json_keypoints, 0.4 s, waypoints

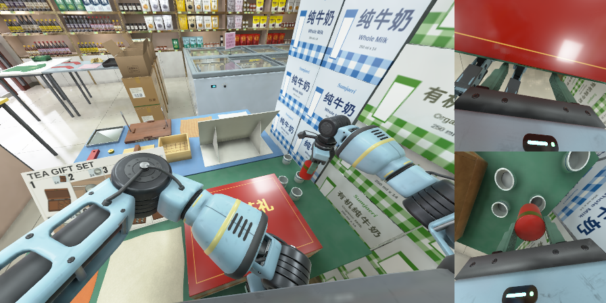R 573 -416 135, 1 1 -100, 87 -50 1, 53. L 215 -116 84, 4 1 -100, 18 -98 0, 85. Base. Head -6 42. Camera 164 -8 631, 74 -7 -67, -10 -100 0
{"right": {"points": [571.6, -417.4, 254.6, 541.7, -398.0, 134.4, 604.5, -434.4, 134.9]}, "left": {"points": [210.5, -117.4, 203.9, 224.6, -168.1, 84.0, 206.0, -64.8, 84.0]}, "base": [0.0, 0.0, 0.000], "head": [-0.099, 0.740]}

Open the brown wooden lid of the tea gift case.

{"right": {"points": [571.7, -417.7, 254.7, 544.0, -399.6, 134.6, 602.0, -433.2, 134.9]}, "left": {"points": [213.1, -119.0, 191.9, 226.7, -169.7, 71.9, 209.1, -66.3, 72.0]}, "base": [0.1, 0.1, 0.000]}
